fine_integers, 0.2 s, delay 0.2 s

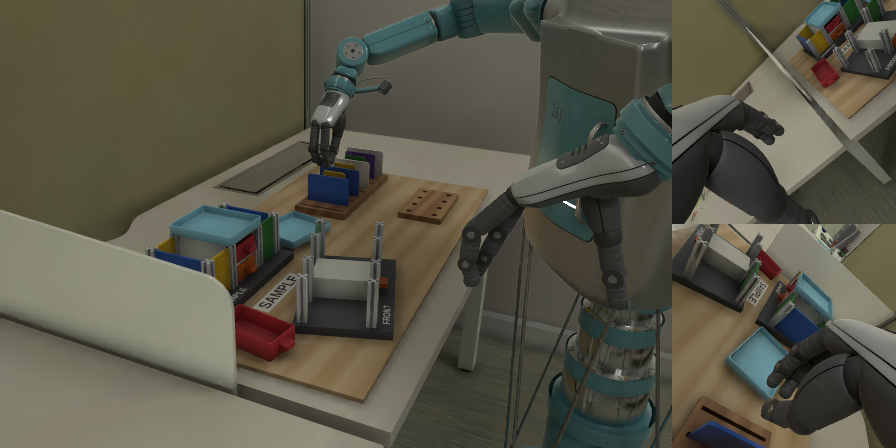R 439 -418 882, 3 5 -100, 61 79 6, 12, tips 15 33 124, 24 61 125, 6 60 125. L 329 362 1022, 0 0 -100, -87 50 0, 96, tips 15 12 123, 21 -106 124, 4 -106 125. Base. Camera 561 808 1278, -11 -91 -40, -99 11 2
43908,-41778,88190,10131,29568,885,1239,1459,3317,12441,2396,6076,12545,627,6036,12475,32859,36180,102153,15673,-27181,-38,9600,1522,1199,12310,2118,-10568,12423,411,-10622,12529,0,0,0

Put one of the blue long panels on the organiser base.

43375,-44824,85849,7921,30261,959,1251,1481,3359,12442,2394,6083,12544,625,6043,12473,32865,36180,102152,15672,-27181,-44,9600,1522,1199,12310,2118,-10568,12423,411,-10622,12529,6,5,0
